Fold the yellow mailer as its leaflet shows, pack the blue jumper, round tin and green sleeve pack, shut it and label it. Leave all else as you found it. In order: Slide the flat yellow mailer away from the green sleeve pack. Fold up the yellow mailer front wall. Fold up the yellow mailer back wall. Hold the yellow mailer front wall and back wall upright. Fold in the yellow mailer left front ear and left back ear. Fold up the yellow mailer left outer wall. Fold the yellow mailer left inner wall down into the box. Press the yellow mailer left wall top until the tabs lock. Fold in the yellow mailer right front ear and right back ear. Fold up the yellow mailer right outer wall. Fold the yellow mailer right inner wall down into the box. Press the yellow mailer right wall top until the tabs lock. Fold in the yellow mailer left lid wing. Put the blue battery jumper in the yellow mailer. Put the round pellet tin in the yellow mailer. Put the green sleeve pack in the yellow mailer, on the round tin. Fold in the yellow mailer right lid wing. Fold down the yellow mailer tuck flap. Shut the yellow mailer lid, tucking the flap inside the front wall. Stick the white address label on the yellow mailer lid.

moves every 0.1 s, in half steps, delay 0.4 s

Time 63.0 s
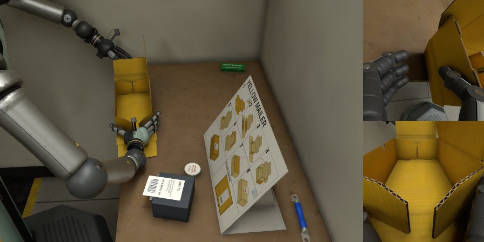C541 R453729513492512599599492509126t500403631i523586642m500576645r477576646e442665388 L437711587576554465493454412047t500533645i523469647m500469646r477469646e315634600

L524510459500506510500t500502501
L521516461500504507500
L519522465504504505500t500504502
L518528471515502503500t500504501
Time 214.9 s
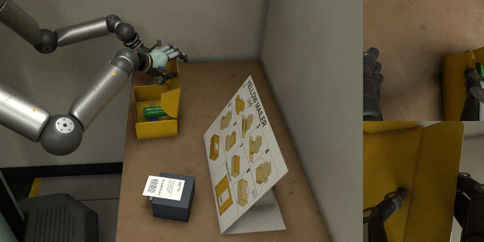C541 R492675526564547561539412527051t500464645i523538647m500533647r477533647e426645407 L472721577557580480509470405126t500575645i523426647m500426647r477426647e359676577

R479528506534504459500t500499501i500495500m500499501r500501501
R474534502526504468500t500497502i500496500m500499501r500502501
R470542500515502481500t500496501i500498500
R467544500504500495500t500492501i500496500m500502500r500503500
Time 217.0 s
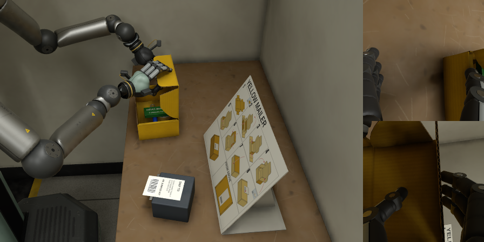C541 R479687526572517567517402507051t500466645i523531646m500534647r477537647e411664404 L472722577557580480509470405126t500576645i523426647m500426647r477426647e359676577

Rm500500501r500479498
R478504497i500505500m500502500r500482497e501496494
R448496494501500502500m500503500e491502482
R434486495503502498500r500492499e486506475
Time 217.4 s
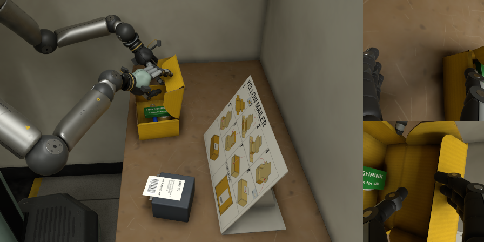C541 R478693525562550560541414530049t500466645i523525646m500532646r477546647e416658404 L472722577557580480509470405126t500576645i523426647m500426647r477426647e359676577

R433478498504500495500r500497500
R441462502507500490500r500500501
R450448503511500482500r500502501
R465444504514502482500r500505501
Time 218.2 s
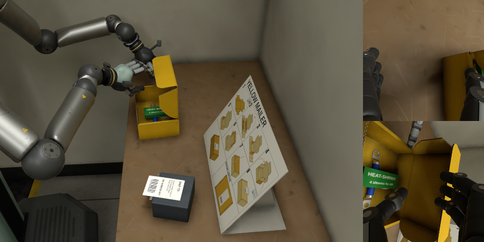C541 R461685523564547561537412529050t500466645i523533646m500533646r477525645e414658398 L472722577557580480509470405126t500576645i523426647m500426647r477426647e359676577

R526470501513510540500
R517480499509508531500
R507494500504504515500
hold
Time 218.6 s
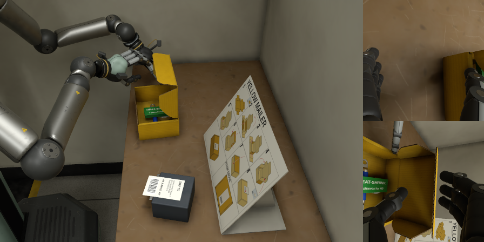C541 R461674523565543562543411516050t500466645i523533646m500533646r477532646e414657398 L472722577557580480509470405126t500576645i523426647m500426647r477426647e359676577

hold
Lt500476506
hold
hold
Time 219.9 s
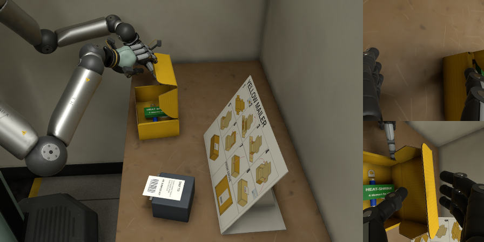C541 R465670523559552562561421507050t500466645i523533646m500533646r477533646e414660403 L472722577557580480509470405126t500576645i523426647m500426647r477426647e359676577

R541470504489506531500e567416557
R549478505487506533500e560406549 Lt500476507
R559494508487504530500e550406540
R563510510488504527500e538416536
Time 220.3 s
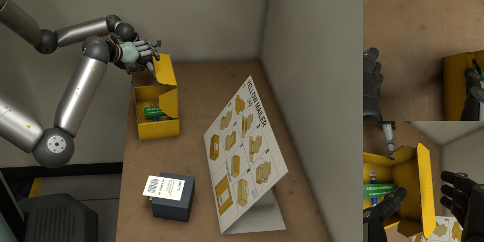C541 R468666523555558560567426509054t500464645i523535646m500535646r477535646e420655409 L472721577557580480509470405126t500576645i523426647m500426647r477426647e359676577

R570516512488504527500e531418544
R564520511490504523500e520436553
R550526510492504519500e509462551
R528534507494502515500
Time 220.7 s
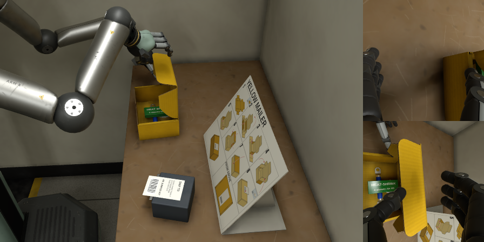C541 R478663524542573553582444512055t500463645i523535646m500536646r477535646e433636420 L473722577557580480509470405126t500576645i523426647m500426647r477426647e359676577

R500538503497502512500
R476538498498500514500
R456534496497500520500e500496500
R450534493495500524500e504480499
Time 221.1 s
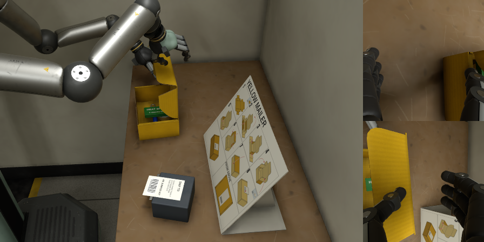C541 R492667526529584546591461513055t500463645i523535646m500536646r477535646e437622430 L473722577557580480509470405126t500576645i523426647m500426647r477426647e359677577

R451536495495500529500t500498501e504476505
R452542496495500534500e505478519
R458542497495500536500t500498501e500480530
R460542498495500536500e500482543
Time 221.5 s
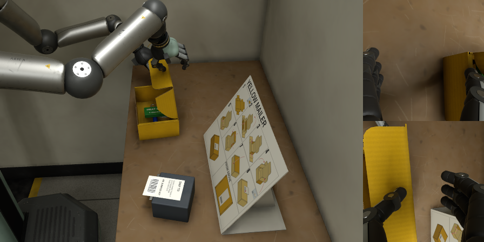C541 R487675526519588544595473513054t500464644i523535646m500536646r477535646e437622433 L472722577557580480509470405126t500576645i523426647m500426647r477426647e359676577

R463542498494500535500e495482549
R465538497495500524500e496494528
R465534497498500501500r500497500e500516477
R464530495501500482500r500499500e501534439
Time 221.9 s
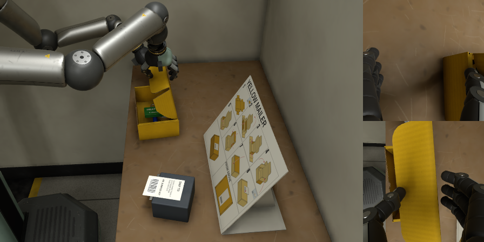C541 R477683524497591541599497514056t500462645i523535646m500536646r477536646e438617435 L473722577557580480509470405126t500576645i523426647m500426647r477426647e359676577

R465526494504500469500t500506499i500498500m500497500r500498500e499538426
R470524497505500466500t500507499i500497500r500497500e493540435
R480524500504500469500r500496500e489542453
R491528502504500472500i500497500m500497500r500494500e489536466
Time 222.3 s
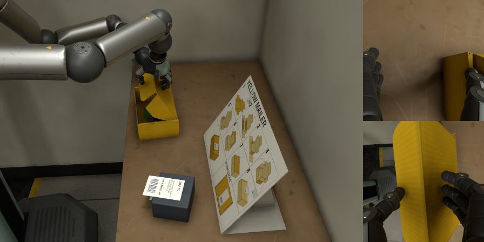C541 R469690523483591538598513514057t500461646i523535646m500536646r477538646e438617437 L473722577557580480509469405126t500576645i523426647m500426647r477426647e359677577

R500534503503502475500
R498540501503502478500t500504499i500498500
R493544500505500476500t500503500i500499500r500497500
R487540500503500480500t500502500i500501500m500501500r500498500
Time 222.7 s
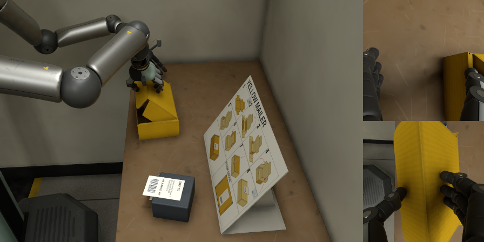C541 R464695522504591541598489514052t500464645i523533646m500534646r477539646e437625424 L472722577557580480509470405126t500576645i523426647m500426647r477426647e359677577

R479534499498502491500t500501500
R476526498494502505500t500501500 Lt500477507
R472518499489502518500
R467512500488504527500r500494500
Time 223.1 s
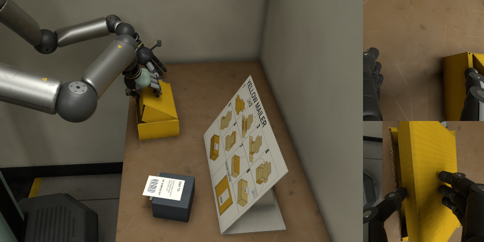C541 R463702522520588544595471514049t500465645i523531646m500532647r477537646e434631418 L472722577557580480509470405126t500576645i523426647m500426647r477426647e359676577

R467510500491504527500t500498500i500504500m500503500r500493500
R470510497494502522500r500493500
R475514497497500520500r500493500
R480514500499500516500r500493500
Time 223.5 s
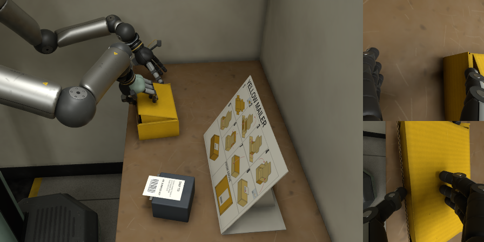C541 R458708521519590540595474514050t500465645i523532646m500533647r477542647e434634420 L473722577557580480509470405126t500576645i523426647m500426647r477426647e359676577

R490510503499500508500
hold
hold
hold
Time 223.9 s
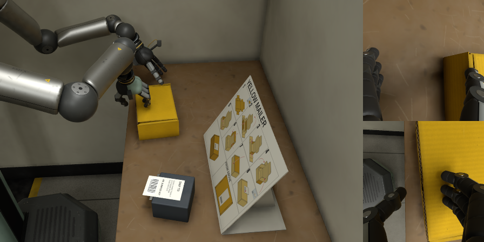C541 R451710520504594535599491514054t500463645i523535646m500535646r477537647e434635424 L472722577557580480509470405126t500576645i523426647m500426647r477426647e359676577

hold
R498506501r500498500
R498508501
R498510501
Rr500499500
R498512501
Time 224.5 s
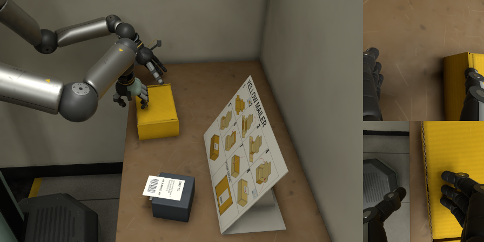C541 R450711520500594534599495514055t500463645i523536646m500535646r477534647e433635425 L472722577557580480509470405126t500576645i523426647m500426647r477426647e359676577

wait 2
R500468497t500501500i500499500m500499500 L494512499511500504500t500484505i500501500m500501500r500501500
R502430489499500498500t500505500i500496500m500496500r500496501 L493498498511502502500t500495502i500505500m500505500r500505500
R510430464501498484500t500508500i500492500m500492500r500493500 L489478498513508490500t500499500
R512454433499496473500t500511500i500490500m500490500r500491500 L482460499513514480500t500501499i500504499m500504499r500504499
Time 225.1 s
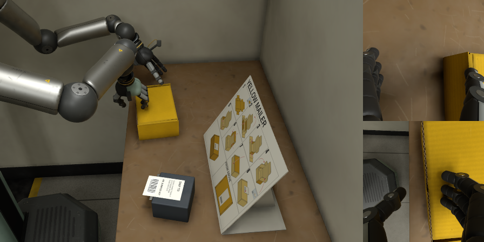C541 R450711520501594534599494514055t500463645i523536646m500535646r477534646e433635425 L472722577557580480509470405126t500576645i523426647m500426647r477426647e359676577

R512474407498496464500t500512500i500489500m500488500r500489500 L475450497509518476500i500503500m500503500r500504500
R515486401497496460500t500504499i500499500m500499500r500499500e481492396 L472456496507516477500t500502499i500504500m500504500r500505500
R518494398496496458500t500515495i500493498m500493498r500493498e473492392 L473470498507512482500i500504500m500504500r500505500
R519494400498496458500t500502500i500498500m500498500r500498500e458496389 L474480499503510488500i500504500m500504500r500505500
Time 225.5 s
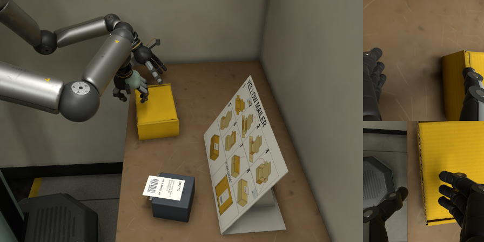C541 R452701515508594534598487515045t500468645i523531646m500530647r477530646e435631420 L472719576559578480504473404125t500573646i523431647m500431647r477431647e357677577

R518498401497494460500t500502501i500496501m500496501r500496501e444502384 L473484501502508489500i500504500m500504500r500505500
R517496404497494460500i500497501m500498501r500498501e430500382 L473482501502508489500i500504500m500504500r500505500
R517496407498496461500t500510497i500495499m500495499r500495499e419498384 L473482498502508489500i500504500m500504500r500505500
R514494413499498463500t500500501i500499500m500499500r500499500e406504393 L474484499501506492500i500504500m500504500r500505500
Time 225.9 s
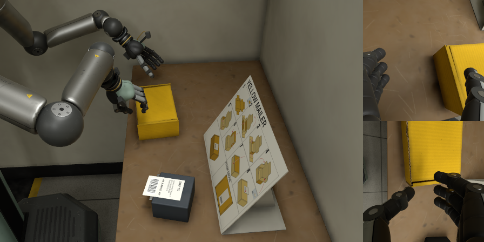C541 R457697492535588533589458518025t500480643i523523646m500522646r477522646e431629397 L467709575568570477490478403122t500575645i523436647m500436647r477437647e347679579

R514496419499496466500t500499501i500499500e397512408 L477486500501506492500i500504500m500504500r500505500
R515496421499496466500e398512422 L478486501501506492500i500504500m500504500r500505500
R515494428499496468500e416508446 L477486500501506492500i500504500m500504500r500505500
R510494454499498478500 L477484500503506490500i500504500m500504500r500505500
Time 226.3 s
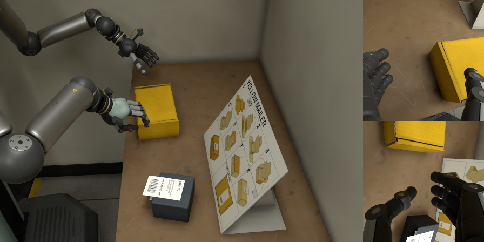C541 R462696471558574534572434521018t500483644i523519646m500518646r477518646e416628372 L461705574572564474482481403117t500575645i523440647m500440647r477443647e340680579

R503498488t500499500 L477484500502506489500i500504500m500504500r500505500
R501500504 L484492502i500504500m500504500r500505500
Ri500501500 Li500504500m500504500r500505500
Li500504500m500504500r500505500
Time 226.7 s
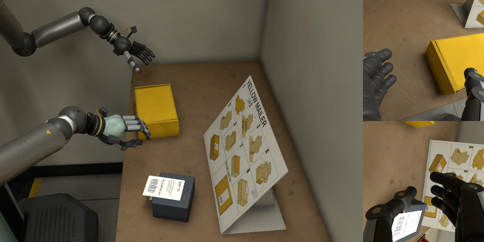C541 R465695453572560534555420524022t500480645i523519646m500519647r477519647e395630354 L457702574575560472477484404113t500575645i523445647m500445647r477449647e334680580

Li500504500m500504500r500505500
R496500501499500498500 Li500504500m500504500r500505500
Li500505500m500505500r500505500
L498500501i500505500m500505500r500505500
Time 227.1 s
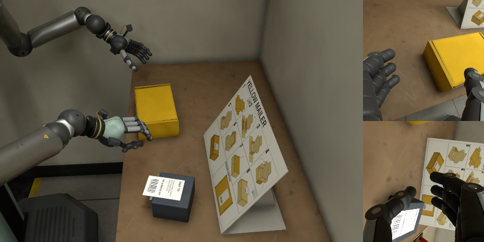C541 R466695453573559534554419524022t500479645i523519646m500519647r477519647e393630353 L455700574576557470474485405108t500575645i523450647m500450647r477454647e330681579

Li500505500m500505500r500505500
Li500505500m500505500r500505500
Li500505500m500505500r500505500
L497500500i500505500m500505500r500505500
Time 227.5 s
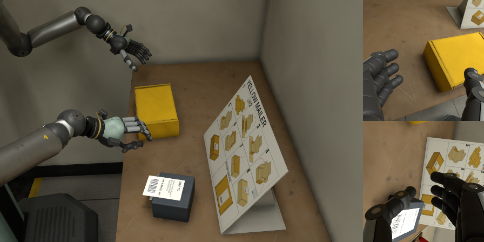C541 R466695453574558534553419524022t500479645i523520646m500519647r477519647e393630353 L455700574576557470474485405103t500575645i523455647m500455647r477460647e330681579

Li500505500m500505500r500505500
Li500505500m500505500r500505500 B500500498
Li500505500m500505500r500505500 B500500488
Li500505500m500505500r500505500 B501499471
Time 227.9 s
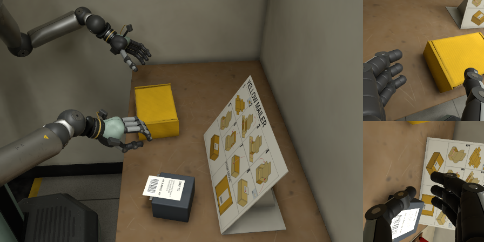C541 R466695453574558534553419524022t500479645i523520646m500519647r477519647e393630353 L455700574576557470474485405098t500576645i523460647m500460647r477466647e331681579

Li500505500m500505500r500505500 B501499454
Li500505500m500505500r500505500 B502498445
Li500506500m500506500r500505500 B502498444
Li500506500m500506500r500505500 B502498453
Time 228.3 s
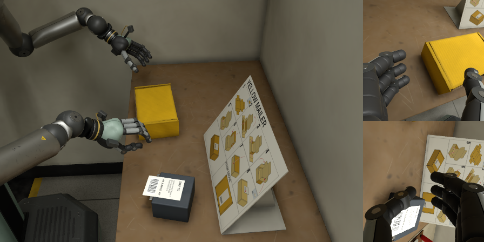C541 R465695450575558532554419523022t500479645i523520646m500519647r477519647e392630353 L457700570576557468472485405092t500576644i523466647m500466647r477471647e332681579

Li500506500m500506500r500505500 B501499467
R500498503 Li500506500m500506500r500505500 B500500486
Li500506500m500506500r500505500
Li500506500m500506500r500505500
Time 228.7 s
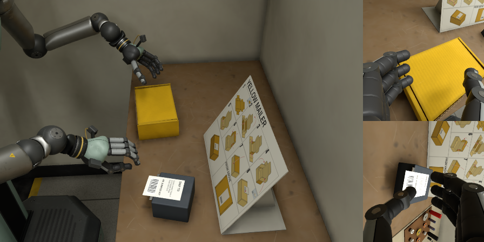C541 R459695427579558520557419514022t500479645i523520646m500519647r477519647e372630343 L470700547570557457457485411086t500576644i523472647m500472647r477477647e348681576

Li500506500m500506500r500505500
Li500506500m500506500r500505500
Li500506500m500506500r500505500
Li500506500m500506500r500505500
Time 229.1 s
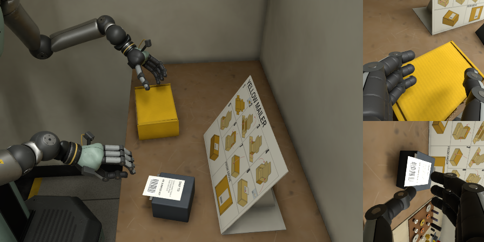C541 R457695422580558517557419512022t500479645i523520646m500519647r477519647e364630340 L473700541568557454453485413079t500576644i523479647m500479647r477483647e354681574

L497498500i500506500m500506500r500505500
Li500506500m500506500r500505500
Li500506500m500506500r500505500
Lt500499501i500501500m500501500r500501500
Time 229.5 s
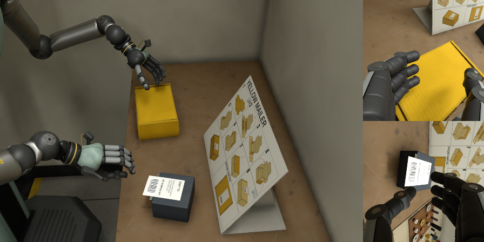C541 R457695422579558516557419512022t500479645i523520646m500519647r477519647e364630340 L473700541568557454453485413072t500576644i523486647m500486647r477489647e354681574

Lt500491503i500504498m500504498r500503498
Lt500499500i500502499m500502499r500501499
Lt500498499i500503500m500503500r500501500
Lt500498499
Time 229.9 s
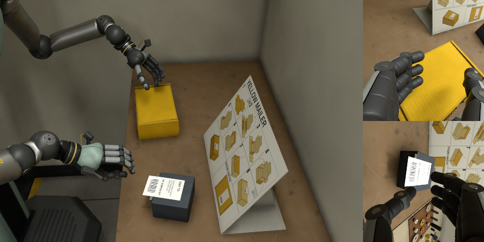C541 R457695422580558516557419512022t500479645i523520646m500519647r477519647e364630340 L473700542568557454453485413066t500576645i523493647m500493647r477494647e354681574

Lt500493499
Lt500491500
Lt500489500
Lt500489500
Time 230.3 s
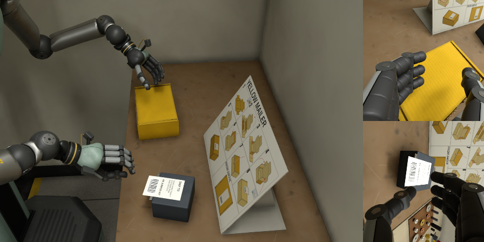C541 R457695422579558516557419512022t500479645i523520646m500519647r477519647e364630340 L473700542568557454453485413059t500572645i523495646m500495646r477495646e354681574

Lt500488499
Lt500488499
Lt500489500
Lt500492500
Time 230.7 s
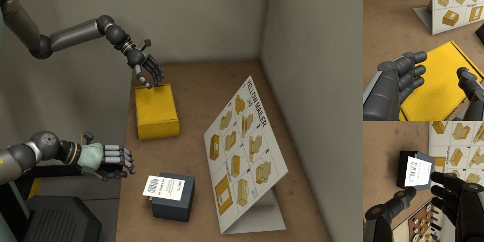C541 R457695422579558516557419512022t500479645i523520646m500519647r477519647e364630340 L473700542568557454453485413048t500562645i523496647m500496647r477496646e354681574

Lt500493500
Lt500495500
Lt500495500
Lt500495500
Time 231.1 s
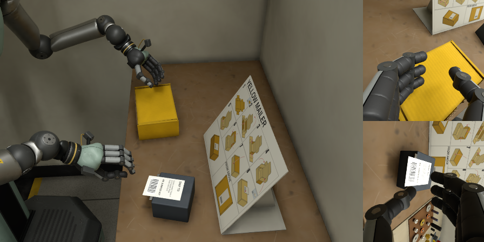C541 R457695422579558516557419512022t500479645i523520646m500519647r477519647e364630340 L473700542568557454453485413035t500549645i523496647m500496647r477496646e354681574

Lt500495500
Lt500495500
Lt500495500
Lt500495500
Lt500495500
Lt500495500
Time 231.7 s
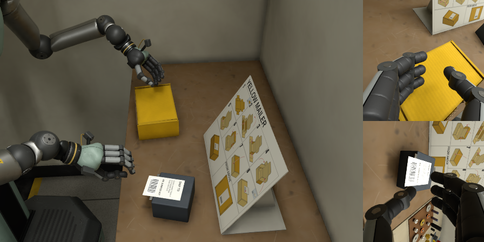C541 R457695422579558516557419512022t500479645i523520646m500519647r477519647e364630340 L473700542568557454453485413027t500540645i523496647m500496647r477496646e354681574

Lt500495500
Lt500495500
Lt500495500
Lt500495500
Lt500495500
Lt500495500
Lt500495500
